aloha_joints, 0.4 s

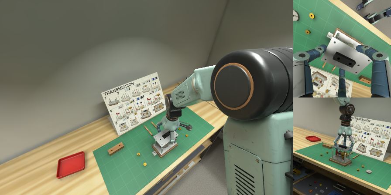R joints -5 22 113 -1 36 -114, 433 37 110, 1 1 -100, -49 87 0, 84, tips 0 -52 147, 42 24 147, -43 24 146. Torso joints 269. Base. Camera 57 201 725, 75 -8 -66, -11 -99 0
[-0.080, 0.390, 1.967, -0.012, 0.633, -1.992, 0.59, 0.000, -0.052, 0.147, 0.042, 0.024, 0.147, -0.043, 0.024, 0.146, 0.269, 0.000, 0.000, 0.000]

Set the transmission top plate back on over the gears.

[-0.077, 0.396, 1.983, -0.012, 0.616, -1.995, 0.48, 0.000, -0.047, 0.147, 0.029, 0.020, 0.145, -0.032, 0.021, 0.145, 0.269, 0.000, 0.000, 0.000]
